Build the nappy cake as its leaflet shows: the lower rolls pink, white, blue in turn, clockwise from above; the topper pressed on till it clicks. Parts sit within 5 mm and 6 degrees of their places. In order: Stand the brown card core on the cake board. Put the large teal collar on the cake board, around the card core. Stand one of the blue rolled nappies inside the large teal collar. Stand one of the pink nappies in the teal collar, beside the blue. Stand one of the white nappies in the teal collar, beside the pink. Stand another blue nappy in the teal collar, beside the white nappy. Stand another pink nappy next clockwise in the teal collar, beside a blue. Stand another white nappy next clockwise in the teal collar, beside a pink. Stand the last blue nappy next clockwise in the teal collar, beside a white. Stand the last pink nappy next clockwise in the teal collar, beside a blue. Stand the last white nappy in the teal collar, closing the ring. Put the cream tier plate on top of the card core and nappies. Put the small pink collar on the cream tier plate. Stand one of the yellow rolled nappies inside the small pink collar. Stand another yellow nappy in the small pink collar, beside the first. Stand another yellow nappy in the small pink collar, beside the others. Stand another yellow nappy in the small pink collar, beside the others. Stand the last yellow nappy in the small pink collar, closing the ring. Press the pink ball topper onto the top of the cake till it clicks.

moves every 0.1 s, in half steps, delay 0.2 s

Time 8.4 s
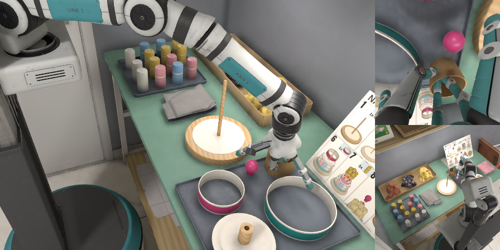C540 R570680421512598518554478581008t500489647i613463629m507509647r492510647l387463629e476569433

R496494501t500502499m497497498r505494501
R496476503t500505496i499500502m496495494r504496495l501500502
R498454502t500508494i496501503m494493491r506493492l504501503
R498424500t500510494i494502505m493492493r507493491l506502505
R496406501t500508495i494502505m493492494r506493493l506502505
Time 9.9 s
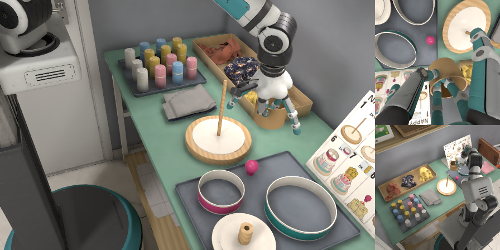C540 R552633427512598518551478583001t500493646i595469642m506507648r494508647l405469642e457524438

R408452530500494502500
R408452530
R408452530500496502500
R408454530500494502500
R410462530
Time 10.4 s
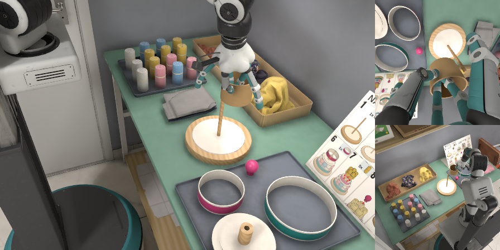C540 R527621435511598519548478585001t500493646i589471645m506507648r494508647l411471645e437505445

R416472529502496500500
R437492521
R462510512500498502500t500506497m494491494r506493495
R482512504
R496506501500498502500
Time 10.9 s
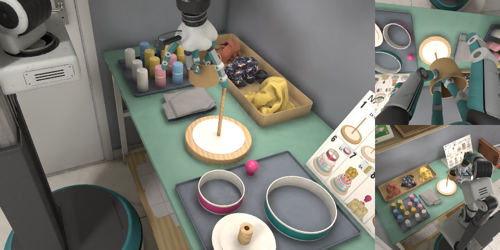C540 R505613443511597519545478587001t500493646i589471645m506507648r494508647l411471645e416495450

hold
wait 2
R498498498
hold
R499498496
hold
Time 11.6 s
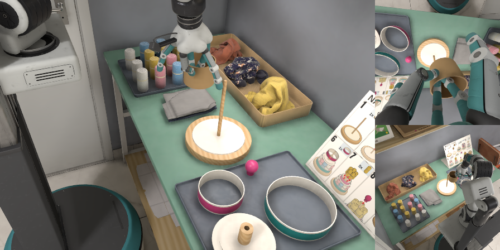C540 R503615443510598519544478587001t500493646i589471645m506507648r494508647l411471645e416495450

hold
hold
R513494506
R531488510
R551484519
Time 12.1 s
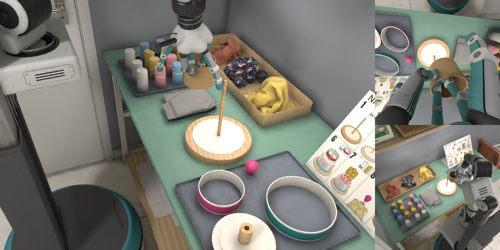C540 R503615443510598520544478587001t500493646i589471645m506507648r494508647l411471645e416495450

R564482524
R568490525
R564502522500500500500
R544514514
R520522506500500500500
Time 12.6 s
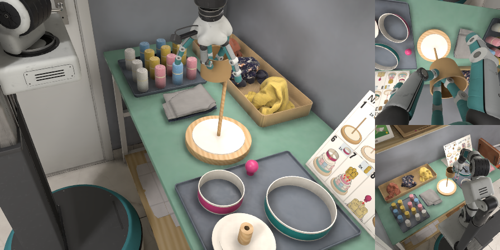C540 R517611448509598519544478587001t500493646i589471645m506507648r494508647l411471645e425498450

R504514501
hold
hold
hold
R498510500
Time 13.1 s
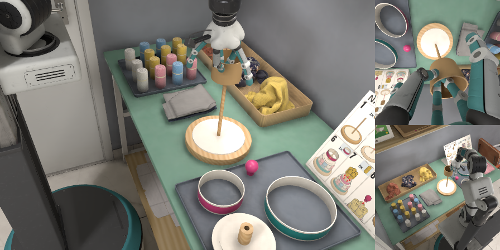C540 R524615450509598519544479587001t500493646i589471645m506507648r494508647l411471645e432501450

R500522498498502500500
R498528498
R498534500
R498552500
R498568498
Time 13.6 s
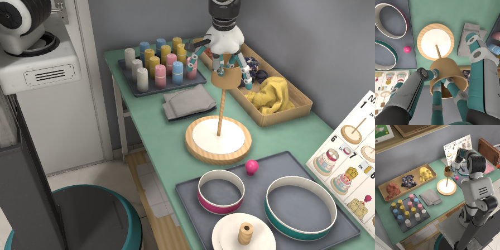C540 R524619450509598518545480587001t500493646i589471645m506507648r494508647l411471645e434502450

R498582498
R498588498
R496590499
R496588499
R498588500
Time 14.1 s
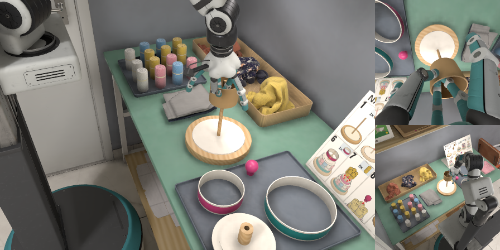C540 R524639450508598518545480587001t500493646i589471645m506507648r494508647l411471645e444509449

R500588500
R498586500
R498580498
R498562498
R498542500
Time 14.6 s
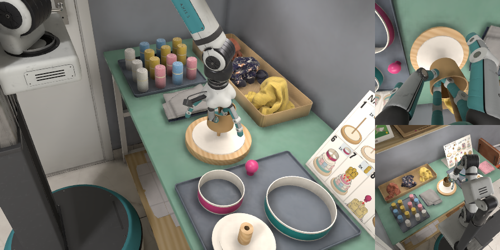C540 R524664450508598518545480587001t500493646i589471645m506507648r494508647l411471645e457521447

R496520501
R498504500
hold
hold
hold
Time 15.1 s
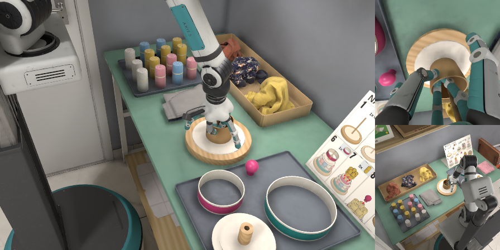C540 R524674450509598518545480587001t500493646i589471645m506507648r494508647l411471645e462528446

hold
R498498500
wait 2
R498500500t500503499m496495497r503496498
Rt500499500m500499500r500499500
Rm500501500r500501500
Rm501501499r500501499
Rt500499499r499501499
Rt500499500
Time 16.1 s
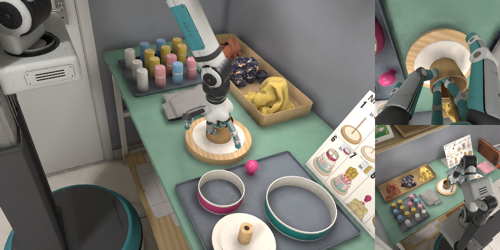C540 R524674450509598518545480587004t500491646i589471645m507508648r493509648l411471645e462528447

Rt500494500i502499499m502503500r497503500l498499499
Rt500491500i511496494m504506499r496506499l489496494
Rt500490500i516495491m505508499r496507499l484495491
R498496500r497505500
R498476500i512496491m502504500l488496491
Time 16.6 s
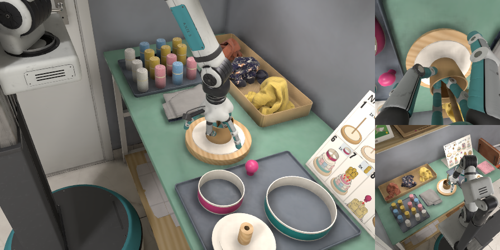C540 R524674450509598518545480587015t500485646i594469642m509511647r490513647l406469642e462528446

R497454496500502500500i509497492l491497492
R497442476500518500500i507497494l493497494
R499448451502536500500i505498496l495498496
R498472429502554498500
R497498415502566498500
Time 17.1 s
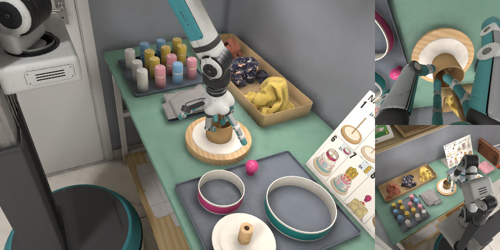C540 R524665447511598517553480582024t500480646i611464630m512516646r488516647l389464630e458523446

R501510410502570498500
R501512412502570498500
R509510421502570498500
R519510433499570496500
R533510451499566496500
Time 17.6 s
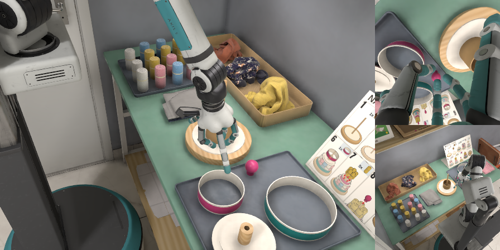C540 R525665424521597509590477536024t500480646i613463629m512516646r488516647l387463629e455521437

R542508467500560498500
R549506480498556498500
R553506489497552496500
R556506495499550496500
R561506498500552498500
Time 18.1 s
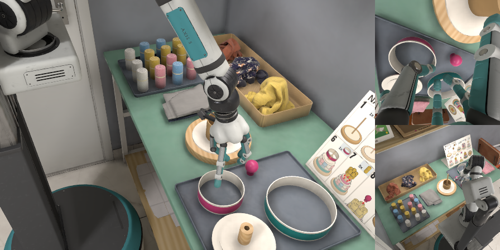C540 R536668413525597495595475481024t500480646i613463629m512516646r488516647l387463629e459527435

R567506499498556498500
R573508498497560496500
R581508498497564496500
R584510500497568496500
R575516499497560496500
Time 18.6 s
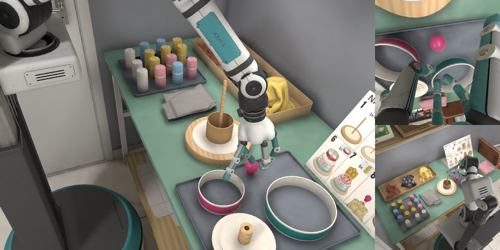C540 R555670412520596482572473437024t500480646i613463629m512516646r488516647l387463629e468539439

R565520497498552498500
R546524497498538498500
R527530501499522496500
R511524502
R500510500500502498500
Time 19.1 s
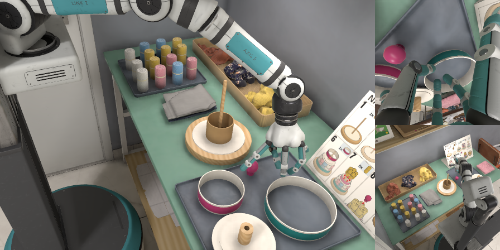C540 R572677411510596473535471411024t500480646i613463629m512516646r488516647l387463629e477564442

hold
R498496500
Rr501499499
R498512502t500503500m498497500r503497499
R498534502t500504500m497496500r503496500
R496542501t500504500
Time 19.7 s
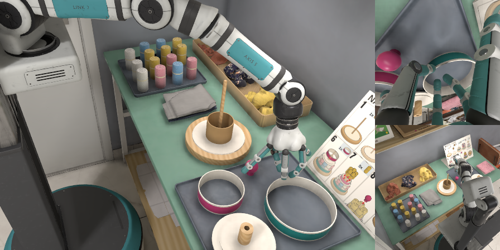C540 R573679411510596472533471410024t500480646i613463629m512516646r488516647l387463629e478569442

R496530501t500504500m497496500r502496500
R498516500t500504500m497496500r503496500
Rt500504500m497496500r503496500
Rt500504500m497496500r503496500
Rt500504501m497496500r504495500
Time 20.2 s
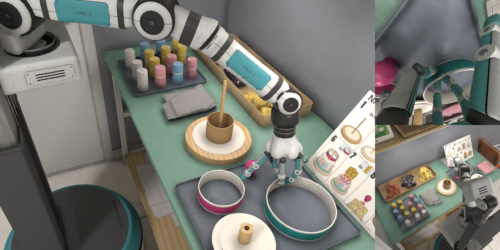C540 R573687411510596472533471410013t500485646i613463629m508512647r492511647l387463629e479577442

Rt500504500m496495499r504495500
Rt500505500m495494501r505494501
R496484501t500506500
R496462501t500504497m496496496r505496495
R495434505t500509493i497501503m493493491r508492491l503501503
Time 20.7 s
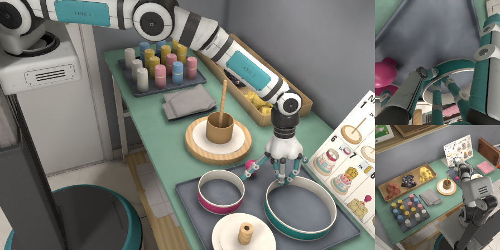C540 R573687411511596472533470410003t500491647i613463629m507507649r494507649l387463629e479577442

R488412513t500513490i494502506m491489489r510489488l506502506
R480402524t500512492i493503506l507503506
R471402536i493502506r509489491l507502506
R461412551t500510494i494502505m491490492l506502505
R455422560i494502505l506502505
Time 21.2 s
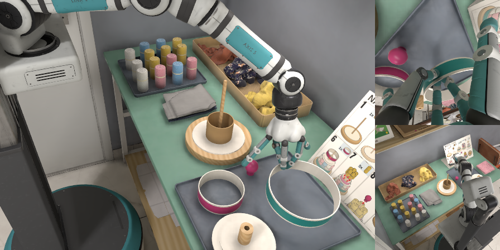C540 R571670414511596472533470410000t500493645i608465634m506506647r495506647l392465634e476559444

R450430565
R447434570
R445438572500498502500
R445440572
R445440572
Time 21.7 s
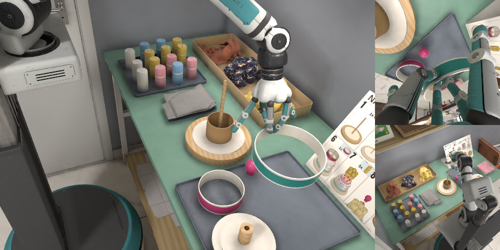C540 R559649430511595472533470411000t500493645i600467640m506506647r495506647l400467640e467534452

R445440572
R445440572
R445440572
R445440572
R445440572
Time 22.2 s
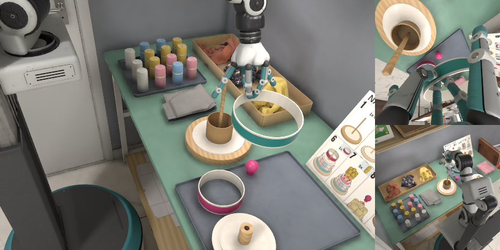C540 R545633449511595472534470411000t500493645i600468640m506506647r495506647l400468640e453516461

R447440570500498502500
R447440570
R443452574
R442472577
R451516563
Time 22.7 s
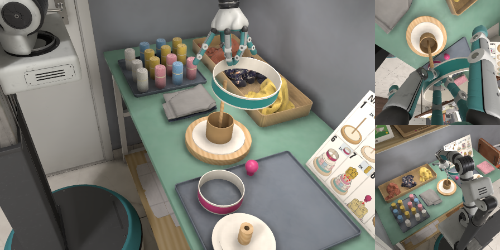C540 R530618469511595473535470411000t500493645i600468640m506506647r495506647l400468640e438505467

R467562541
R485594519
R495604505
R497606496
R497604496
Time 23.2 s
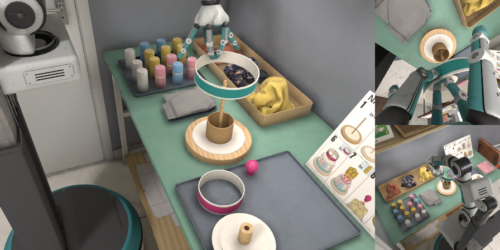C540 R520626483511595472535470411000t500493645i600468640m506506647r495506647l400468640e436505473

R497602496
R498604498
R500602498
R500598498
R498584498m490490491
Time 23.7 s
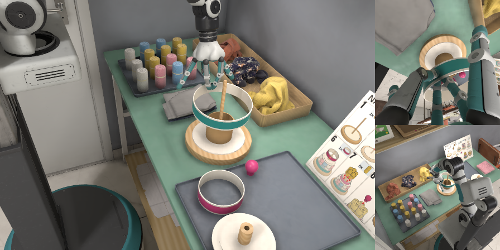C540 R519655483510596472535471411000t500493645i600468640m506506647r495506647l400468640e451518478

R498566498
R500538498
hold
R498500498
hold
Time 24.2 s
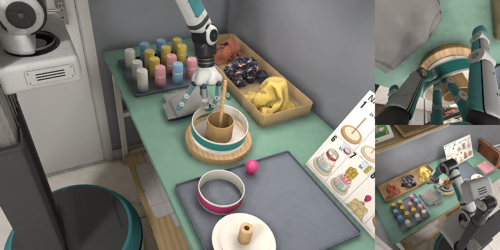C540 R520676483510596473535471411000t500493645i600468640m506507647r494506647l400468640e461531481

hold
R500506498495500497500
R498518498487500494500
R498524498487498494500
R498524498491498498500
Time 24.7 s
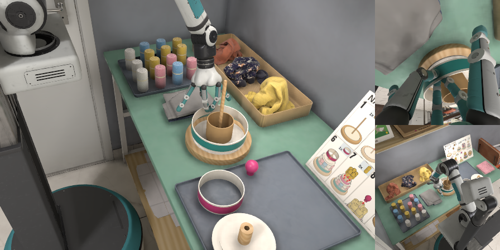C540 R520677483511595471535469411000t500493645i600468640m506506647r494506647l400468640e461531482

R498516498
hold
hold
R500498498
hold
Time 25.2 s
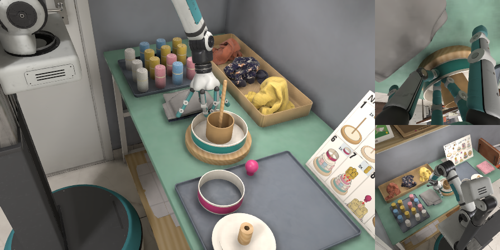C540 R519682483513593465535462414000t500493645i600468640m506506647r494506647l400468640e463536485

hold
R501498496
hold
hold
R498500498t500509495m491490492r509490492
Rt500504498m496495497r504495497
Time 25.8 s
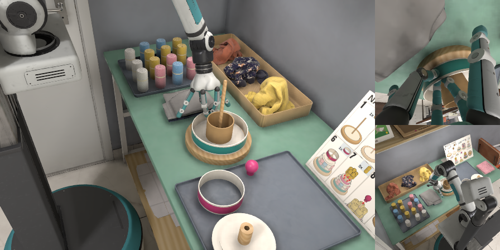C540 R520682483513593465535463414000t500493645i600468640m506507647r494506647l400468640e463536485

R500500498t500500499m500501500r499500500
R500500498t500499500
Rm500500499r500500499
Rt500499500m500500499r500500499
Rt500498500m501501499r499501499
Rt500494500i502499499m503504499r497504499l498499499
